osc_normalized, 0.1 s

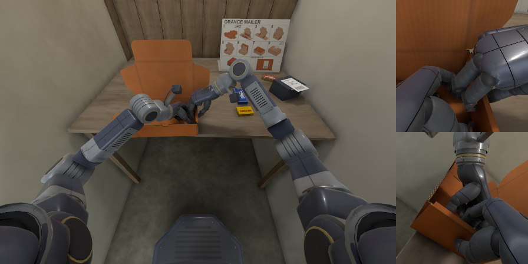R 535 3 52, 1 17 -98, -1 98 17, 4, tips 13 40 123, 23 60 123, 6 60 122, -11 43 56, -22 42 51. L 534 27 30, 2 -67 -74, -98 -16 12, 44, tips 13 -16 124, 24 -75 125, 6 -76 125, -10 -40 66, -21 -39 60. Base. Head 0 50. Camera 111 0 443, 64 0 -77, 0 -100 0

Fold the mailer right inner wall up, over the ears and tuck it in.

[-0.027, 0.001, 0.000, -0.007, 0.005, 0.000, 1.00, 0.000, 0.000, 0.000, 0.000, 0.000, 0.000, 0.002, -0.006, -0.005, 0.000, 0.000, 0.000, 0.000, 0.000, 0.000, -0.027, 0.002, -0.001, 0.000, 0.000, 0.000, 0.08, 0.007, -0.001, -0.002, 0.006, -0.005, -0.003, 0.000, 0.000, 0.000, 0.000, 0.000, 0.000, 0.000, 0.000, 0.000, 0.000, 0.000, 0.000, 0.000, 0.000]
